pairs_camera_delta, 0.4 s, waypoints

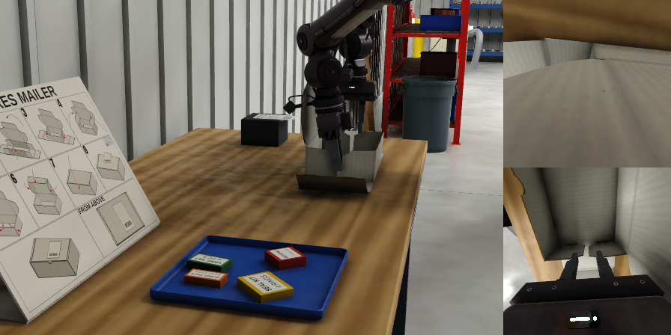R 255 -102 1782, -1 97 23, -97 -7 24, 34. L 194 -8 1568, 17 97 18, 24 -22 94, 28. Base. Camera 400, 0 -97 -23

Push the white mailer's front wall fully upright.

R: position x=+3 y=+9 z=+2 rotation rx=-0.1 ry=+0.0 rz=-0.5 grip=+2 | L: position x=-1 y=+0 z=+0 grip=-28 | base forward=+0 left=+0 turn_left=+0.0
